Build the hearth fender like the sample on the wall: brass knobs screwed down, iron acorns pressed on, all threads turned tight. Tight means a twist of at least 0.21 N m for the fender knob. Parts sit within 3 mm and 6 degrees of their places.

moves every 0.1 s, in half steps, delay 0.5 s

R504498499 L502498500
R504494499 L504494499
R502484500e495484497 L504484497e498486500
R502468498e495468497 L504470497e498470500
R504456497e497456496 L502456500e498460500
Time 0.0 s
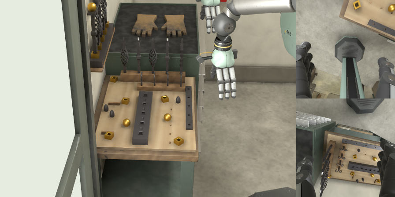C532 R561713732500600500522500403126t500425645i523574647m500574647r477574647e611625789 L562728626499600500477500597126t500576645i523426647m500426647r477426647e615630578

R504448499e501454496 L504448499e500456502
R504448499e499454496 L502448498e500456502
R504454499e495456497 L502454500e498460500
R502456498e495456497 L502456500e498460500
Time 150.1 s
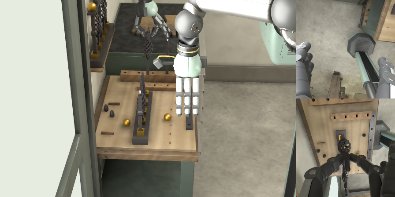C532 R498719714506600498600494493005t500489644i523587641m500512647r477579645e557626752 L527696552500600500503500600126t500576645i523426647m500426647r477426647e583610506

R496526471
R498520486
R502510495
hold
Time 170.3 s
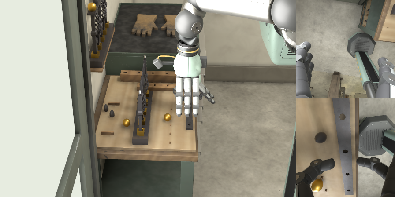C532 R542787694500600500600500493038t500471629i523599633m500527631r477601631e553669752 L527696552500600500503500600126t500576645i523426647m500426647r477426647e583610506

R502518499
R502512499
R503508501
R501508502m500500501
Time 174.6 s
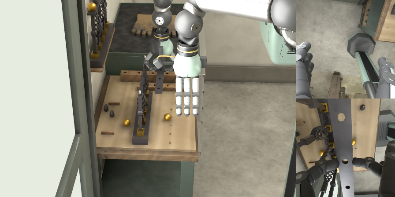C532 R509743679498600501600502491021t500480628i523586642m500519630r477578645e542642739 L526696552500600500503500600126t500576645i523426647m500426647r477426647e583610506

hold
hold
hold
hold
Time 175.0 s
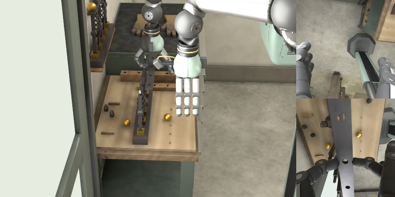C532 R501737673500600500600500492021t500480628i523586642m500519630r477578645e539637732 L526696552500600500503500600126t500576645i523426647m500426647r477426647e583610506

hold
R503496503
hold
hold
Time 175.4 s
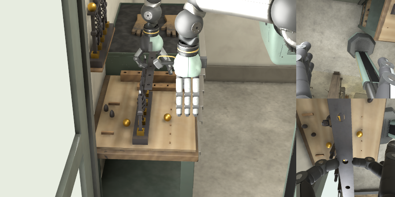C532 R501737673499600500600501492021t500480628i523586642m500519630r477578645e538637731 L527696552500600500503500600126t500576645i523426647m500426647r477426647e583610505

hold
R486498497499498503500
R469500494501498506500
R465502494501500506500
R472504495501500506500
R486508497500500504500
R497512499
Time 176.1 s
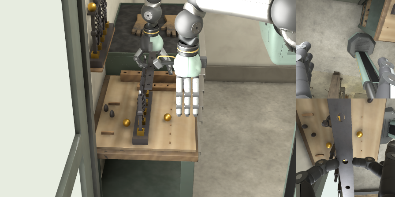C532 R501737673499600500600501492021t500480628i523586642m500519630r477578645e538637731 L527696552500600500503500600126t500576645i523426647m500426647r477426647e583610506

R503516503
R503516503
R503516503
R503518501
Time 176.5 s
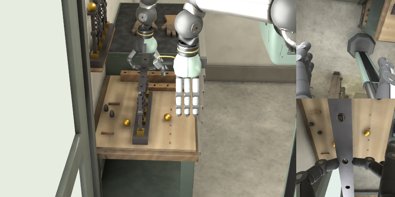C532 R493739672495600500600505493021t500480628i523586642m500519630r477578645e537639728 L526696552500600500503500600126t500576645i523426647m500426647r477426647e583610506

hold
R503500501
hold
hold
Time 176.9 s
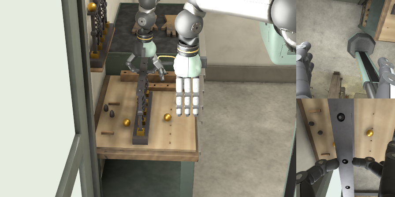C532 R493743672494600500600506493021t500480628i523586642m500519630r477578645e536641727 L527696552500600500503500600126t500576645i523426647m500426647r477426647e583610505

R503500503t500522488i500504497m500467475r500501499
Rt500509503m500478494r500508496
Rt500483518i500511492m500510518r500514492
Rt500453517i500511492m500542519r500520488
